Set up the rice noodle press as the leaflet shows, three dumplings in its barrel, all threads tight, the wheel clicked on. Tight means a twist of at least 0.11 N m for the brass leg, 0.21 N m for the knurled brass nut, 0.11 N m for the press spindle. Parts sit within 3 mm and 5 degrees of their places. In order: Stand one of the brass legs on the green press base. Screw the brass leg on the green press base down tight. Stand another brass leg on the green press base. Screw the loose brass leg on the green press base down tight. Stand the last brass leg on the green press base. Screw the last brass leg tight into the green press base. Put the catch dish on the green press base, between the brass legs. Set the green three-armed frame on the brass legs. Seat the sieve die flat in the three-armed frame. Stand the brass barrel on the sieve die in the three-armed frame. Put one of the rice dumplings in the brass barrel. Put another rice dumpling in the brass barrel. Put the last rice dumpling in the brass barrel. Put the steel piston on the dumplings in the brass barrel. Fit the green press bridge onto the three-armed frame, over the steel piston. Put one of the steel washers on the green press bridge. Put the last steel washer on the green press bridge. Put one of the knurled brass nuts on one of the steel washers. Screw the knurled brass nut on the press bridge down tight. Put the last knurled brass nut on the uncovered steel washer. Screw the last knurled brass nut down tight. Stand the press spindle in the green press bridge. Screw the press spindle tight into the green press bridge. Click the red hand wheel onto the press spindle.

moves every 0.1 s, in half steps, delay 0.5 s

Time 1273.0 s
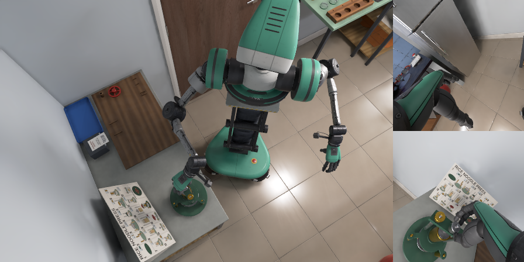C566 R466829318500600500430500429024t508526624i524567626m505564625r490542556l478542551e450804412 L655871360500600500502500600096t515512623i521399626m504394626r487393622l472396602e655805468

R500496496497436497500r500500502l500499504
R501498498496474498500r500500502
R499500502498494499500r500500502
Rt501500500r500500502l501501501
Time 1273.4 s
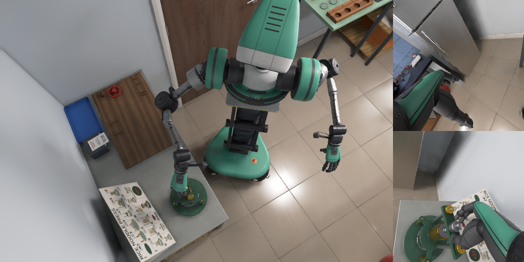C566 R465830319499600501503501400034t514522624i524571626m506571625r490540561l478540555e442798422 L654871361500600500502500600096t515512623i521399626m504394626r487393622l472396602e655805468

Rr500500502
hold
hold
hold
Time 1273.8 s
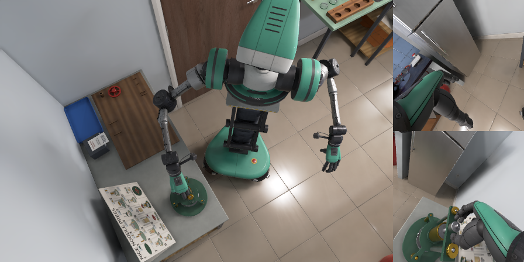C566 R466829318500600499532499405033t514523624i524571626m507571625r490540564l478539559e441797422 L655871360500600500502500600096t515512623i521399626m504394626r487393622l472396602e655805467

R500498500
hold
hold
hold
hold
